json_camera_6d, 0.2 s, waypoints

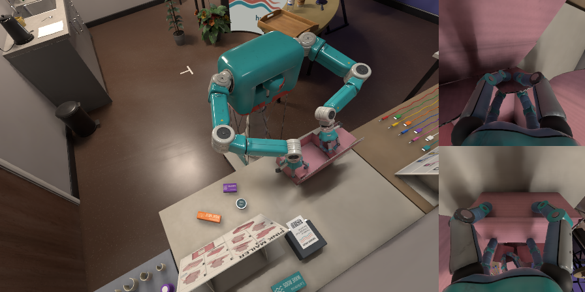R 373 103 1040, 34 42 84, 20 -91 37, 85, tips 0 -49 123, 49 0 123, 0 49 123, -49 0 123. L 583 22 1098, 35 82 44, 88 -13 -46, 11, tips 0 12 123, 11 0 124, 0 -12 123, -11 0 124. Base. Camera 1035, -11 -56 -82
{"right": {"position": [0.373, 0.103, 1.040], "rotation": [-0.920, -0.046, 0.390, 0.201, -0.908, 0.367], "gripper": 0.085, "thumb": [0.000, -0.049, 0.123], "index": [0.049, 0.000, 0.123], "middle": [0.000, 0.049, 0.123], "ring": [-0.049, 0.000, 0.123]}, "left": {"position": [0.583, 0.022, 1.098], "rotation": [0.325, -0.552, 0.768, 0.877, -0.126, -0.463], "gripper": 0.011, "thumb": [0.000, 0.012, 0.123], "index": [0.011, 0.000, 0.124], "middle": [0.000, -0.012, 0.123], "ring": [-0.011, 0.000, 0.124]}, "base": [0.000, 0.000, 0.000]}

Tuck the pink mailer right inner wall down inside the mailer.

{"right": {"position": [0.373, 0.104, 1.041], "rotation": [-0.920, -0.046, 0.389, 0.202, -0.907, 0.370], "gripper": 0.085, "thumb": [0.000, -0.050, 0.123], "index": [0.049, 0.000, 0.123], "middle": [0.000, 0.049, 0.123], "ring": [-0.050, 0.000, 0.123]}, "left": {"position": [0.583, 0.022, 1.099], "rotation": [0.326, -0.549, 0.770, 0.877, -0.128, -0.462], "gripper": 0.004, "thumb": [0.000, 0.008, 0.123], "index": [0.011, 0.000, 0.123], "middle": [0.000, -0.008, 0.123], "ring": [-0.011, 0.000, 0.123]}, "base": [0.000, 0.000, 0.000]}
